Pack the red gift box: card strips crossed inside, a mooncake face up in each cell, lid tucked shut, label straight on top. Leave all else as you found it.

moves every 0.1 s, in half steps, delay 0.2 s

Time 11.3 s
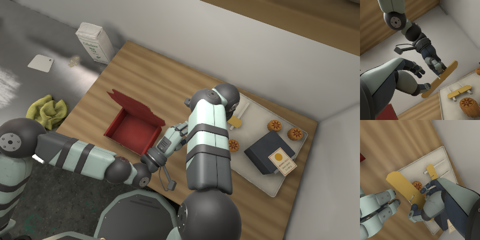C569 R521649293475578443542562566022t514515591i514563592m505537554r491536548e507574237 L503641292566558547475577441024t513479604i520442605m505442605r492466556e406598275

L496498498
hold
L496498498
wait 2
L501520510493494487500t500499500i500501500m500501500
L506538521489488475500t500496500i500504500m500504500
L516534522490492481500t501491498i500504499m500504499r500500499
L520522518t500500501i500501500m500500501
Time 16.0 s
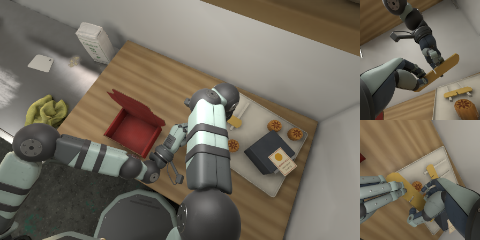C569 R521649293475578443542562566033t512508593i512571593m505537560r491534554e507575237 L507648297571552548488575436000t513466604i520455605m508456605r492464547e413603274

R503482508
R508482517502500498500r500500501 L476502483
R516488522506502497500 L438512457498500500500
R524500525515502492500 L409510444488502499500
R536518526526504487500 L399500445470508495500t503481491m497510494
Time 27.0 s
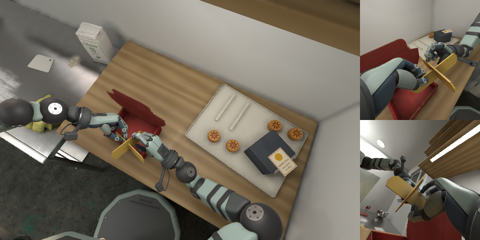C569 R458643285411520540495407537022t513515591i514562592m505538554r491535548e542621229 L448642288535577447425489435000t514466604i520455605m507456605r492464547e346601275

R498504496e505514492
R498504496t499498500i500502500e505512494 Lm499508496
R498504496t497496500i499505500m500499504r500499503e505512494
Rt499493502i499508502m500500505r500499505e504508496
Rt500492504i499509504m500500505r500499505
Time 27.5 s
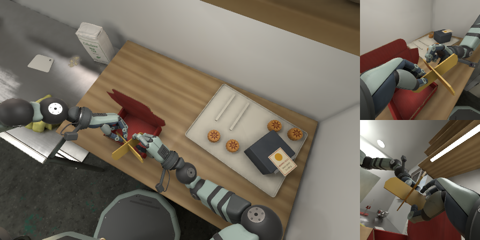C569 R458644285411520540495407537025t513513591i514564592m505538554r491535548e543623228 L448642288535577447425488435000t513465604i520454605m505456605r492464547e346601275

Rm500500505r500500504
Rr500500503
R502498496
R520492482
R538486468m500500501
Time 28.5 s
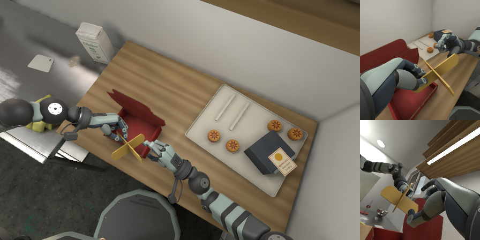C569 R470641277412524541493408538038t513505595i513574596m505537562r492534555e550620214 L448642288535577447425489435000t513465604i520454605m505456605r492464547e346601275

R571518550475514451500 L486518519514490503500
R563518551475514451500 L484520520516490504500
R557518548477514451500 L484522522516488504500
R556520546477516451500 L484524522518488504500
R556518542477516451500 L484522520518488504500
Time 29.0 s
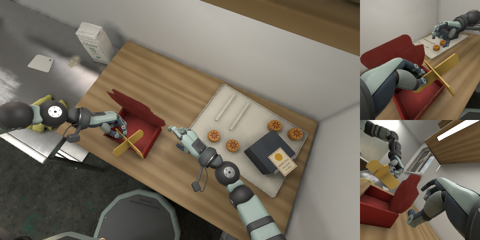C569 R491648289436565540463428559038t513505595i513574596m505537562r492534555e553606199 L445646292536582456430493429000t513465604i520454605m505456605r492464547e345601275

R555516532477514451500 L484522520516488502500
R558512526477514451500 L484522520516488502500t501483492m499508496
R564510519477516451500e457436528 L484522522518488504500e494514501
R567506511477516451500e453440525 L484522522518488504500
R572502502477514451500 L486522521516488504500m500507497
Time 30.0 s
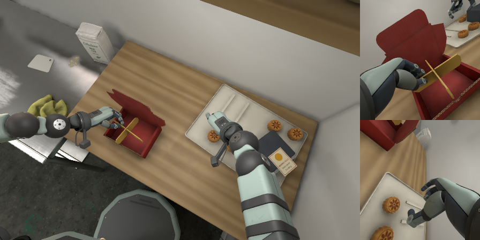C569 R527654298515598512450497587038t513505595i513574596m505537562r492534555e532574209 L438658305537592489446512417000t512465604i520455605m504455606r492464547e341606274

hold
hold
Li498510496m501509496
L502506500504492500500
L507520507508480501500
L507532507508478501500i497508496m499511494
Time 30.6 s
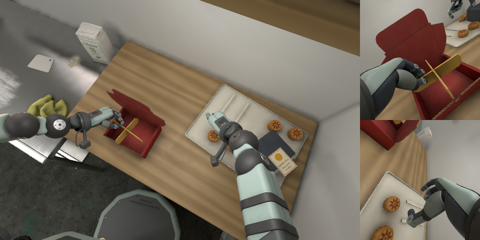C569 R527654298515598511450498587038t513505595i513574596m505537562r492534555e532574210 L438658305537592488445511417000t512465604i520455605m504455606r492464547e341605274

L504538504506488501500
L500540500
L498540498i498509496m497512493
L498534498
L498530498
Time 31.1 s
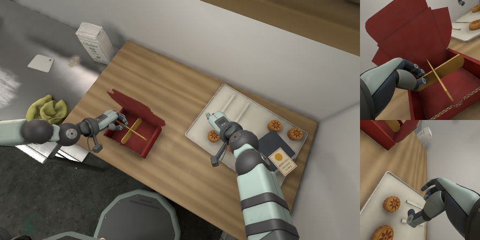C569 R527654298515598511450498586038t513505595i513574596m505537562r492534555e532574210 L440667306536593498456515412000t513465604i519455605m507455606r492464547e345608277

L498518498
hold
L498500500
hold
hold
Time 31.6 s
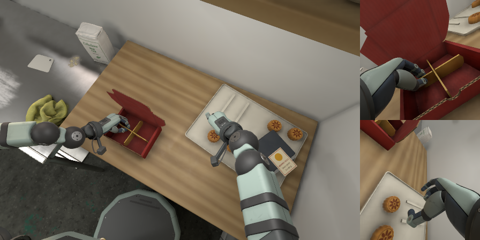C569 R527654298515598511450498586038t513505595i513574596m505537562r492534555e532574210 L439674306537593498456515412000t513465604i520455605m507455606r492464547e345612277

Rt500500501i500501501
Rt500497504i499504505 Lt503483493m497512493
Rt501492508i500510508
Rt500487507i500510507 Lm498511494
Rt501489504i501507504 Lt503482492m502505497
Rt500494501i501505500 Lm503503499
Rt500498500
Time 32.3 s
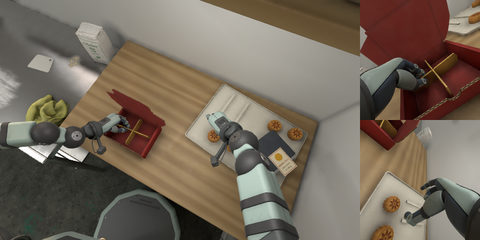C569 R527654298515598511450498586051t513497602i512584603m505537562r492534555e532574210 L439674306537593498456515412000t513466604i519455605m502457605r492464547e345612277

Rt499498500 Lt502482492m500508496
Lm500510494
hold
hold
R500502498t500508501i499497500 Lt501490496i499505498m499505497
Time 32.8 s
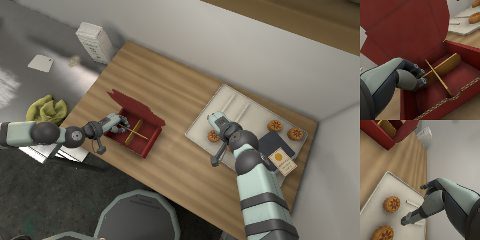C569 R527654298515598511450498586059t513489603i513586605m505537562r492534555e532574210 L439674306537593498456515412000t513465604i520455605m505455605r492464547e345612277

R498506498t500511501i499495500 Lt500499500i500501500m498501500
R498506498t500508501i500496500 Lt499500500i500499500m499499500
R498506498t500506500i500500499 Lt500501500m499499500
R500506498t500505500 Li500499500m500499500
R500506498t500504500i500503498 L498496498t500501500i500499500m500499500
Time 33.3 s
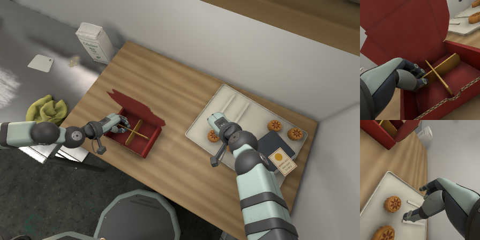C569 R527656298515598511450498586046t513498604i512578607m505537562r492534555e532574210 L439674306537593498456515412000t513467604i520454605m505455606r492464547e345612277

R498506498t500503500i500504499 L492476497t500504500i500495500m500496500
R498506498t500507501i500499500m500500498r500500498 L484454498t499507500i500494500m500493500r500501504e485480488
R498504498t500500501i500505498m500499500r500499500 L480444500r500502506e483478486
R498504498t500499500i500504498r500500501 L476444501498502500500r500502507e476478481
R498506498i500505498m500500501r500500501 L455446511492512497500e449492467
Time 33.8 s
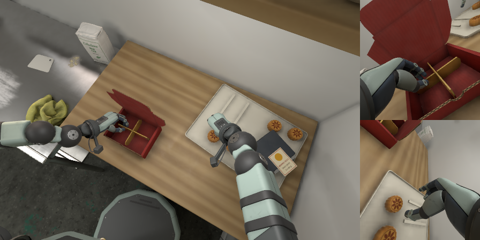C569 R527658298515598511450498586040t513504605i513577607m505537562r492534555e533575211 L438669306537593498456515412009t513471604i520449605m505450606r492465547e343610276

R498506498i500504498 L431450523485522492500r500500503
R498506500 L414452529479528490500
R498506500 L408456533477532490500
R500506498t500502500i500505499 L408458533475534489500
R500508498t500507500i500501500m500500498r500500498 L410458531475534489500
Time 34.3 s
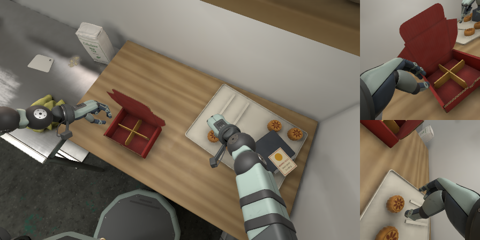C569 R527660298515598511450498586041t513503605i513577607m505537562r492534555e533576212 L423655311540590483444509417016t512475604i520447605m505447606r492466555e329608266

R500508498i500499500m500500497 L408458531475534487500
R500506498t500506500r500500497 L415460527477532488500
Rt500495500i500504499m500500502r500500502 L448472515487520493500
Ri500502498r500500502
L500498496
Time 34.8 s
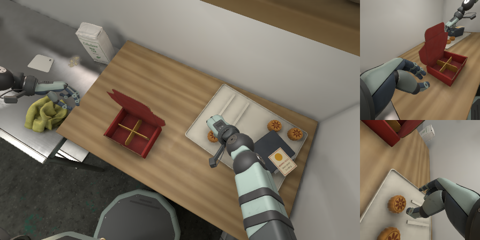C569 R527662298515598511450498586034t513510605i513577607m505537560r492534553e533577212 L398643319540578451422501437016t512475604i520447605m505447606r492466555e330605265

Ri500499499
Ri500499500
Rt500504500i500496501m500500499
Rt500499500i500498500m499500500 L502500498
Rt500501500i500498500
Rt500505500i500495500m500500498r500500498 L502498498
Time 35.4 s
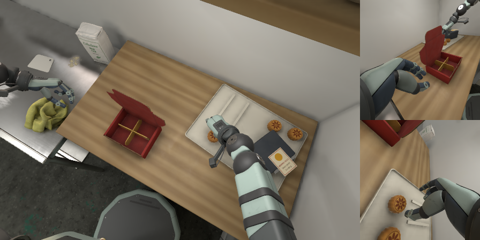C569 R527662298515598511450498586040t513504605i513578606m505537563r492534555e533577212 L396642319539577449420500440016t512475604i520447605m505447606r492466555e332603266

Rt500507500i500494500
Rt500497500i500501500m501500500r500500501
hold
R503512494m500500502
R509536489
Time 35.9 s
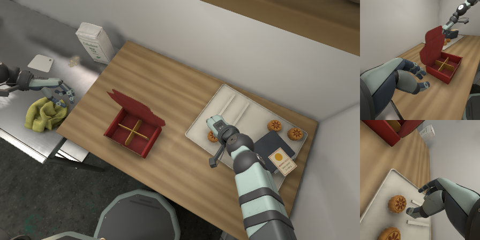C569 R527662298515598511450498586033t513509605i513572606m505537561r492534554e533577212 L396642319539577449420500440016t512475604i520447605m505447606r492466555e332603267

R511550489
R507550491
R503542494
R500536496502500500500
R500526498
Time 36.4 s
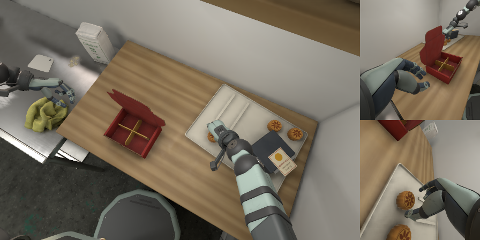C569 R529670297515598511450498586041t512503605i513576606m505537563r491534556e536581215 L396642319539577449420500440016t512475604i520447605m505447606r492466555e332603267

R500510498
hold
hold
hold
hold
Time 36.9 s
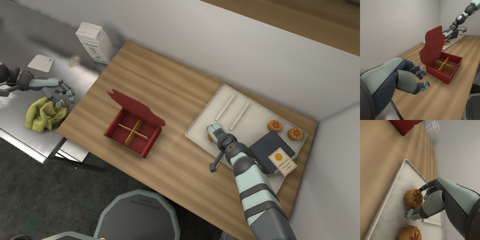C569 R529677296515598512450497586041t512503605i513576606m505537563r491534556e537584216 L396642319539577449420500440016t512475604i520447605m505447606r492466555e332603267

R500498498
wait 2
Rt500502500i500498500
Rt500504500i500496500
hold
Rt500503500i500496500
Rt500503500i500496500
Rt500503500i500496500
Rt500503500i500496500
Rt500499500i500501500
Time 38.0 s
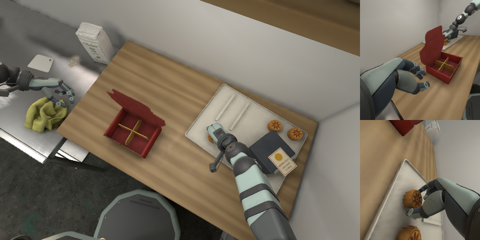C569 R529677296515598512450497586033t512507605i513570606m505537563r491534556e537584216 L396642319539577449420500440016t512475604i520447605m505447606r492466555e332603267

Rt500503500i500497500m500500499r500500499
Rt501506499i501493499m500500497r500500497
hold
Rt500508499i500492499m500500497
Rt500509500m500500497r500500498
Rr500500498
Rm500500497r500500498
R500482498
R500454498m500500497r500500498
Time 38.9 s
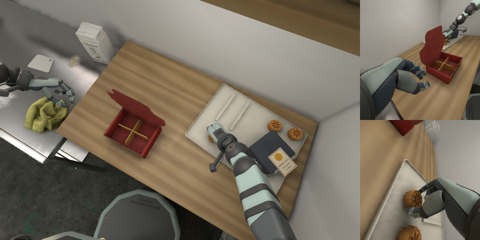C569 R529677296515598512450497586030t513510604i512567605m505537558r492534552e537584216 L396642319539577449420500440016t512475604i520447605m505447606r492466555e332603267

R474434497496494502500
R432428497487484505500e470462499
R403434490485480506500i501492499r500501499
R392444475485482506500
R392456460489484505500
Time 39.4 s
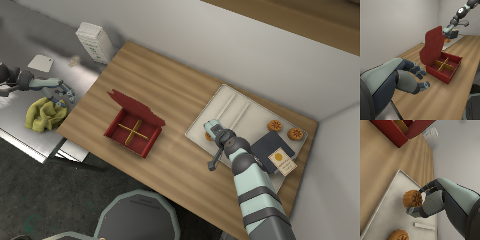C569 R522665296513599508445500584029t513510605i512567605m505537554r492534549e533577214 L396642319539577449420500440016t512475604i520447605m505447606r492466555e332603267

R390462452494488503500
R388474458498496502500
R380486473502502500500
R381500500508508499500
R386514530510512497500
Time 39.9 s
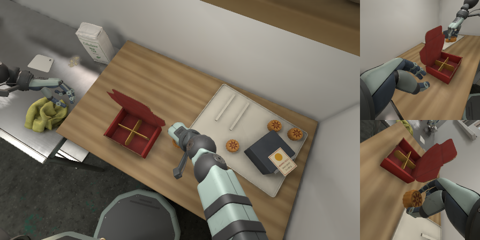C569 R492653287509600502435504576029t513510605i512567605m505537554r492535549e523566211 L396642319539577449420500440016t512475604i520447605m505447606r492466555e332603267

R395524557513514495500
R407526577513516495500
R435520564510512497500
R471508527
Rt499507499i501493500m500501500r500501499
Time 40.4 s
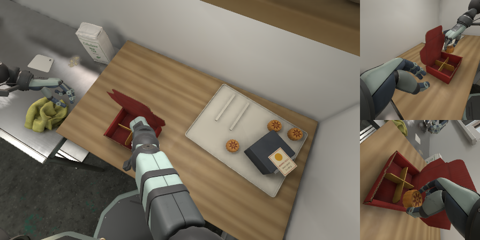C569 R462657298514599510445500583029t513510605i513567605m505537554r492535549e499564228 L396642320539577449420500440016t512475604i520447605m505447606r492466555e332603267

R506496497
R504498498
R510510503502502500500
R523526510
R527540509500502500500
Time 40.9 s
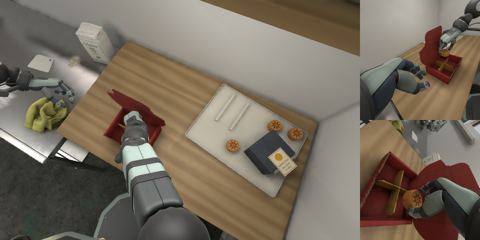C569 R459658302515598512447498584030t512510604i513567605m505538554r491536548e495565231 L396642319539577449420500440016t512475604i520447605m505447606r492466555e332603267

R518546504e513530532
R506546499e507530531
R500542498
R500536498
R500528498
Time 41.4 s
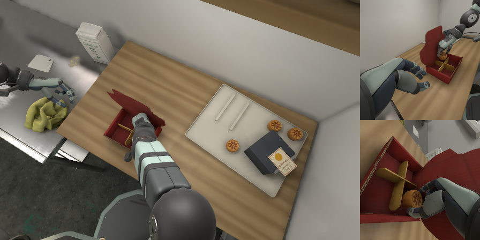C569 R463669304515598512448498585030t512510604i513567605m505538554r491536548e498571238 L396642319539577449420500440016t512475604i520447605m505447606r492466555e332603267

R500518496
R500508496
hold
R502498498t501507499
hold
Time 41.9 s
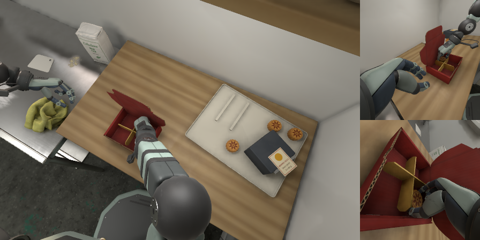C569 R463676304515598512448498585030t512510604i513567605m505538554r491536548e497575242 L396642319539577449420500440016t512475604i520447605m505447606r492466555e332603267

Rt501504500i500496500
Rt499500500i500499500
Rt499499500i500501500
hold
Rt500499500i500501500
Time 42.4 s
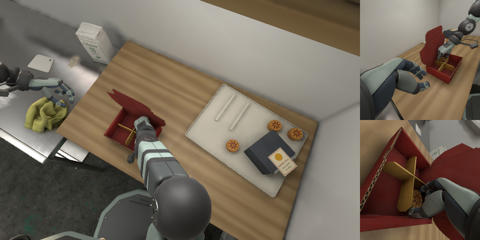C569 R463676304515598512448498585031t512509604i513568606m505538554r491536548e497575242 L396642319539577449420500440016t512475604i520447605m505447606r492466555e332603267

Rt500499500i500501500
Rt500498500i500502500
Rt500498500
R500480496t500497500
R500444496
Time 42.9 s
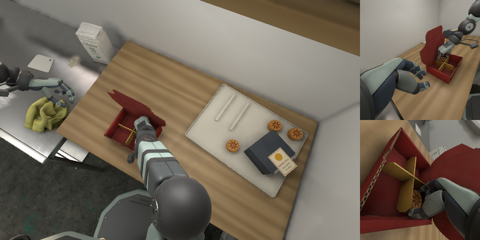C569 R463676304515598512448498585033t512508604i513570606m505538554r491536548e497575242 L396642319539577449420500440016t512475604i520447605m505447606r492466555e332603267

R508424479500504498500t500499500
R524428448499510492500t500501500m500499503r500499503
R548444427497514486500t501502500m500500505r500498505
R573468419496520479500m500500505r500498505
R596488432496522479500m500500505r500499504
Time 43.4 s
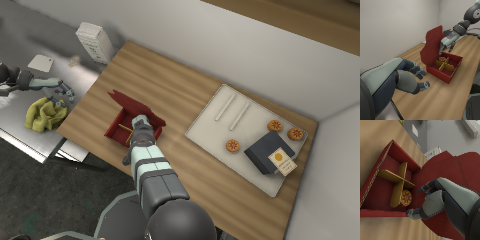C569 R465663299518598511451499587036t512505604i513571606m505537555r492536548e497565231 L396642319539577449420500440016t512475604i520447605m505447606r492466555e332603267

R611500453498520484500r500500503
R621506476499518490500
R623510497500514496500
R626512511500508502500m500500501e590534483
R625512519501504506500e599546478
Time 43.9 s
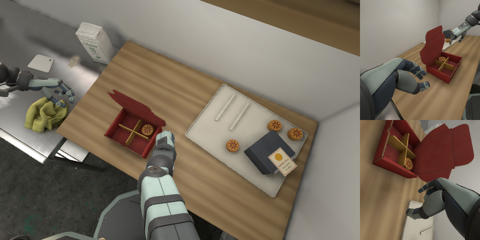C569 R492659284534594504468507594034t512507604i513571606m505537562r492534555e503558216 L396642319539577449420500440016t512475604i520447605m505447606r492466555e332603267

R628510522503500514500e598552470
R629506518502494520500e590556463
R632500506501490524500e585560457
R629492493503488528500
R600490488503488524500
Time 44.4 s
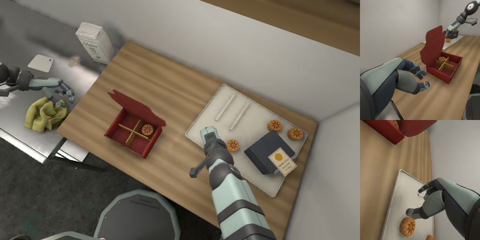C569 R526662288524597504469503595034t512507604i513571606m505537562r492534555e529571208 L396642319539577449420500440016t512475604i520447605m505447606r492466555e332603267

R545496491
R506498499500500502500
hold
hold
hold
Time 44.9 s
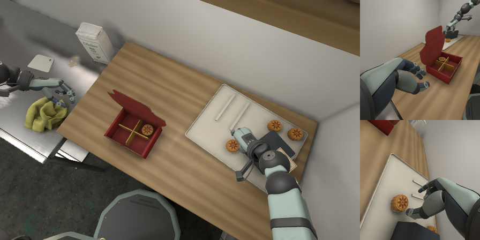C569 R546662287506600507462496593034t512507604i513571606m505537562r492534555e540580201 L397642319539577449420500440016t512475604i520447605m505447606r492466555e332603267

R503524494t500499500i500502500
R505548492t500496500i500505500
R503552494
R500546498
R500538498
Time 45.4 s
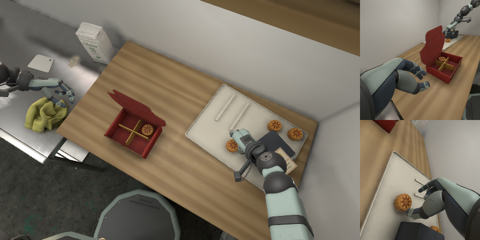C569 R546667287507600506463497593036t512506604i513573606m505537562r492534555e542583202 L396642319539577449420500440016t512475604i520447605m505447606r492466555e332603267

R500532498
R500518498
hold
hold
hold
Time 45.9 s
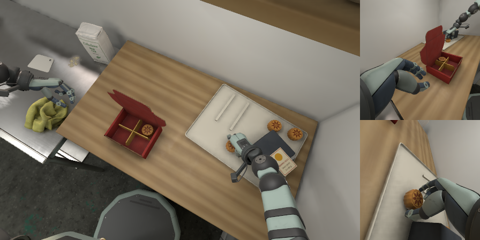C569 R546677287507600506463497593040t512503604i513576606m505537562r492534555e544587205 L396642319539577449420500440016t512475604i520447605m505447606r492466555e332603267

R498498498t500505500i500498500
Rt500506500i500496500
Rt500506500
Rt500505500i500496500
Rt500504500i500496500
Rt500504500i500496500
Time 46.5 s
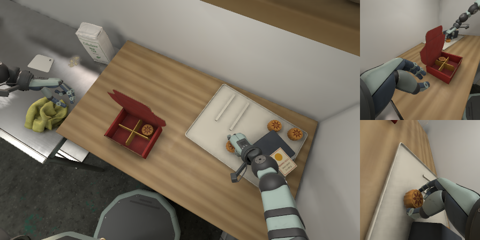C569 R546677287507600506463496593033t512509604i513572606m505537562r492534555e544587205 L396642319539577449420500440016t512475604i520447605m505447606r492466555e332603267

Rt501502500i500498500
Rt501506500i500494500m500500497r500500498
hold
Rt500507500i500493500r500500498
Rt500507499i501493499m500500497r500500498
Ri501492499r500500498
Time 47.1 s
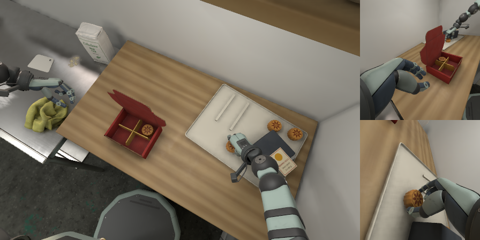C569 R546677287507600506463496593030t513511604i513570606m505537560r492534554e544587205 L396642319539577449420500440016t512475604i520447605m505447606r492466555e332603267

Rt500507499m500500497r500500498
R500482498
R498454498i500494500m500500498r500500498
R472438499
R427440502502504500500e477462486
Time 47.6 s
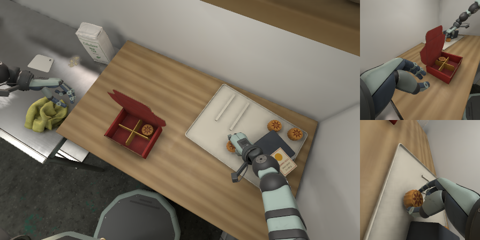C569 R546675287507600507463496593029t512512604i513569605m505537556r492534551e543587205 L396642319539577449420500440016t512475604i520447605m505447606r492466555e332603267

R397448503504508500500m500500499r500501499
R385456502504508500500
R379460499504506500500
R378466495
R378470491502500500500
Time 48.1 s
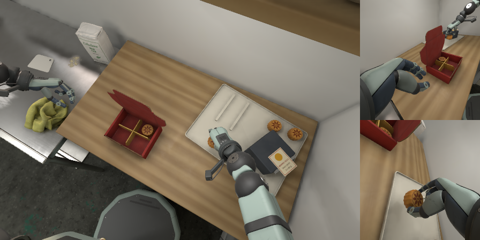C569 R523660288507599509467494594028t512512604i513569605m505537555r492535549e536576201 L396642319539577449420500440016t512475604i520447605m505447606r492466555e332603267

R378476491
R376482491500498502500
R376488491500496502500
R376498495498494502500e427476547
R376508497496490502500e422486556
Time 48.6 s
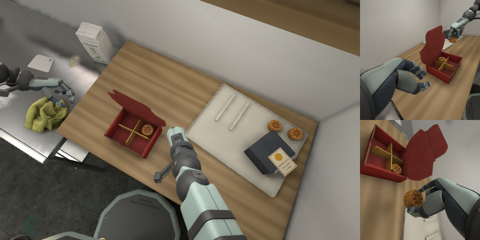C569 R490654287508599510467493594028t512512604i513569605m505537555r492535549e520564208 L396642319539577449420500440016t512475604i520447605m505447606r492466555e332603267

R381520502496488502500e419494562
R383530508496486502500e416506568
R409528509496490502500e438514556
R459514504498496502500
hold
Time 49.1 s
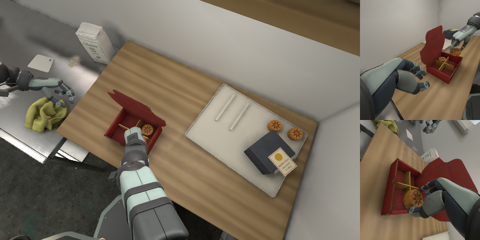C569 R457658288507600507458496591028t512512604i513569605m505537555r492535549e498560223 L396642319539577449420500440016t512475604i520447605m505447606r492466555e332603267

hold
hold
R500498498
R500502498
R508518503
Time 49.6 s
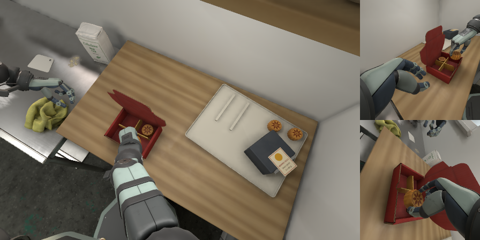C569 R454659288506600507458496590028t512512604i513569605m505537555r492535549e495561226 L396642319539577449420500440016t512475604i520447605m505447606r492466555e332603267

R514538505
R510546505
R502544500
R500538498
R500534498
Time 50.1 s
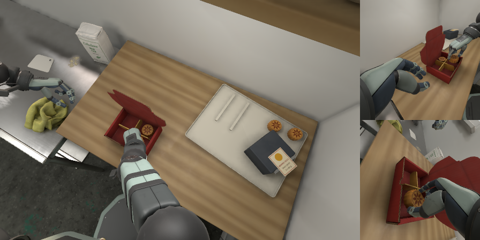C569 R456668290506600507457497590028t512512604i513569605m505537555r492535549e495565231 L396642320539577449420500440016t512475604i520447605m505447606r492466555e332603267

R502528498
R502522498
R500512498
hold
hold
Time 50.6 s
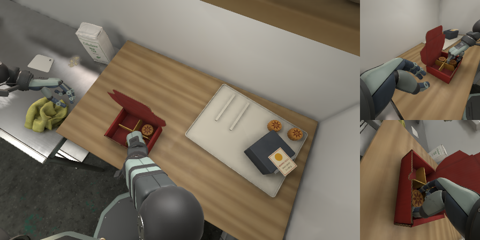C569 R456676290506600507457497590028t512512604i513569605m505537555r492535549e494570238 L396642319539577449420500440016t512475604i520447605m505447606r492466555e332603267

hold
hold
R502498498
R504498498
hold
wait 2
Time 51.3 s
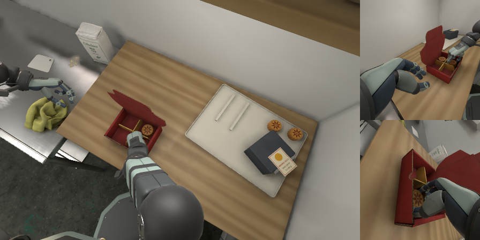C569 R456676290506600507457497590028t512512604i513569605m505537555r492535549e494571238 L396642319539577449420500440016t512475604i520447605m505447606r492466555e332603267

Rt500503500i500497500
Rt501500500i500499500
Rt500499500i500501500
hold
Rt500499500i500501500
Rt500499500i500501500
R500480498t500498500i500502500
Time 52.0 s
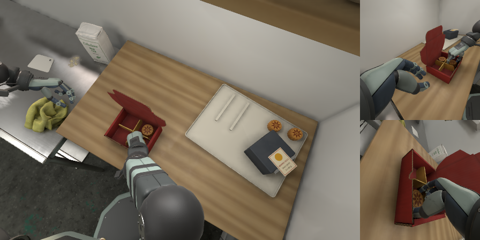C569 R456676290506600507457497590031t513510604i513571605m505537555r492535549e494571238 L396642319539577449420500440016t512475604i520447605m505447606r492466555e332603267

R500444496t500499500i500501500
R517422490t500498500m500500502r500500501
R546418483500504502500i500499500m500499504r500499504
R578432482500508504500m500500505r500499505
R606450487502510504500m500500505r500499504
